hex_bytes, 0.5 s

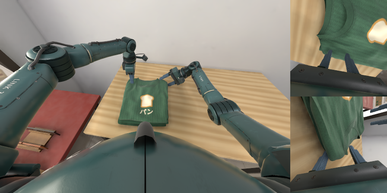R 135 460 520, -75 64 14, -63 -77 11, 65. L -82 405 488, 0 100 0, 1 0 -100, 41. Base. Head 0 50. Camera 523, 0 77 64, 100 0 0

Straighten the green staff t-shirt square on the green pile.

80581E7BB8008008007F1800800800800800800A07800800800800800
